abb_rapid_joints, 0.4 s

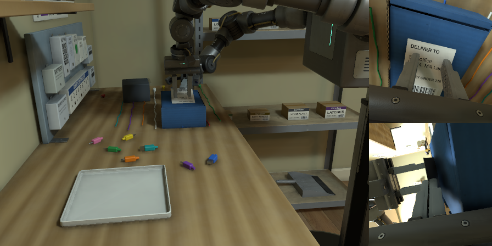R joints 82 43 -124 93 27 31 -15, 561 -107 93, 14 98 -11, 2 -11 -99, 0. L joints 104 -1 -108 78 -67 18 89, 558 -19 99, 1 -14 -99, 99 13 0, 34. Torso joints 706. Base. Camera 489 1053 371, 6 -94 -33, -100 -5 -2
T_ROB_R: MoveAbsJ [81.9,42.9,-124.0,93.0,27.0,31.4,-15.2], vmax, fine, tool0;
T_ROB_R: g_MoveTo 0.2;
T_ROB_L: MoveAbsJ [104.2,-0.7,-107.7,77.8,-67.2,18.2,88.6], vmax, fine, tool0;
T_ROB_L: g_MoveTo 34.4;
Set_torso [705.9];
Set_base [0.0,0.0,0.0];

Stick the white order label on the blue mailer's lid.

T_ROB_R: MoveAbsJ [81.5,42.7,-124.0,92.4,26.9,31.6,-15.2], vmax, fine, tool0;
T_ROB_R: g_MoveTo 14.3;
T_ROB_L: MoveAbsJ [102.2,-0.8,-108.4,77.5,-66.3,16.4,88.3], vmax, fine, tool0;
